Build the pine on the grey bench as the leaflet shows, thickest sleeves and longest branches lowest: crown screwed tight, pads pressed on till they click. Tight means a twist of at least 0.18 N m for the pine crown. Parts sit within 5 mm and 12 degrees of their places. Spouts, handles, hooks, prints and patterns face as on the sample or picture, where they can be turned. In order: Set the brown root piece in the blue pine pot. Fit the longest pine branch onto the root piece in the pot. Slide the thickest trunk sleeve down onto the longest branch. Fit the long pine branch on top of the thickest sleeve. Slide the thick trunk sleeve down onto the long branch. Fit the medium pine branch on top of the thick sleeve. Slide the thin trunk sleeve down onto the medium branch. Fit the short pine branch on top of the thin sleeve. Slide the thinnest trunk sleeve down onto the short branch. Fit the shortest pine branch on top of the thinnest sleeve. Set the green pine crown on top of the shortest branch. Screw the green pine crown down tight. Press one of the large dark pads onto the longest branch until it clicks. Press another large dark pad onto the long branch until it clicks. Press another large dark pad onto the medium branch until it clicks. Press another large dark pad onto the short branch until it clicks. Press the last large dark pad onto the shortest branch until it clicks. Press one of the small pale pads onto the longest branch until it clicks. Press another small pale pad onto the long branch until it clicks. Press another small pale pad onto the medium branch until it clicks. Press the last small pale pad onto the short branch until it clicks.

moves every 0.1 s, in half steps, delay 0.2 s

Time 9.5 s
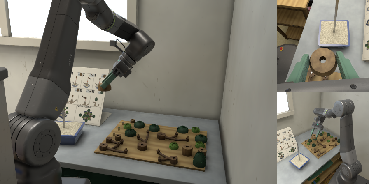C517 R463574509432573502503500600050e455484441

R424440522500532500500
R429442520502526501500
R447456515502516501500
R466472510
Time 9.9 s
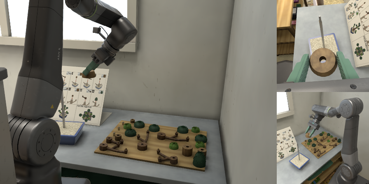C517 R447561514434573518527500596050e445478429

R485486505499502502500
R495494501
hold
hold
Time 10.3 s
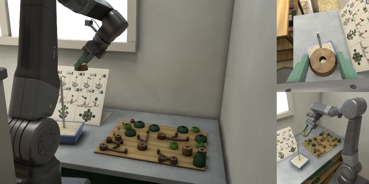C517 R442558516435573520530500595050e443477426

hold
hold
R501500498
hold
R501500498
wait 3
R484502500
R463504503
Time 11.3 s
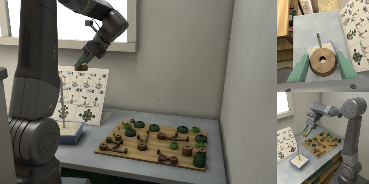C517 R442558516435573520530500595050e443477426

R439508508
R424512510
R424518510
R435522507
